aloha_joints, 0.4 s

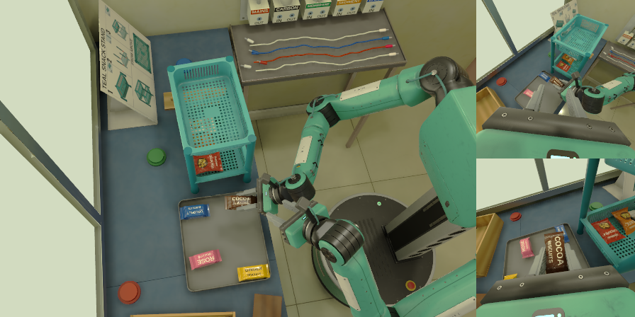R joints 41 20 -54 102 -5 -87 -116, 692 -106 181, 79 -17 -58, -21 -98 0, 35. L joints 60 16 -29 106 -118 94 -6, 633 25 443, 39 -64 -66, -89 -46 -9, 45. Torso joints 763. Base. Camera 832 318 1433, -12 -42 -90, -98 22 3
[1.048, 0.274, -0.506, 1.847, -2.064, 1.641, -0.101, 0.41, 0.719, 0.341, -0.935, 1.787, -0.080, -1.524, -2.032, 0.32, 0.763, 0.000, 0.000, 0.000]

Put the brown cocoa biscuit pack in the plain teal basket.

[1.048, 0.274, -0.506, 1.847, -2.064, 1.642, -0.100, 0.41, 0.836, 0.392, -0.839, 1.892, 0.075, -1.660, -2.134, 0.32, 0.763, 0.000, 0.000, 0.000]
